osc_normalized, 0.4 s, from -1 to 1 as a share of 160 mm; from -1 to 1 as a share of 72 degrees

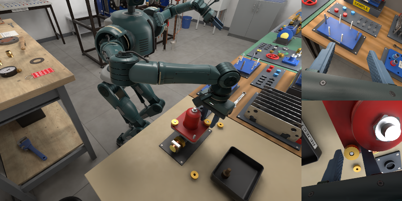R 542 -329 899, 0 1 -100, -89 46 0, 34. L 464 381 1047, 84 0 -55, 0 -100 -1, 60. Base. Camera 503 -777 1354, -31 67 -67, 90 43 1

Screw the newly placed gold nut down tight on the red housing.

[-0.001, 0.002, 0.000, -0.003, -0.003, 0.714, 0.39, 0.000, 0.000, 0.000, 0.000, 0.000, 0.000, -0.10, 0.000, 0.000, 0.000]
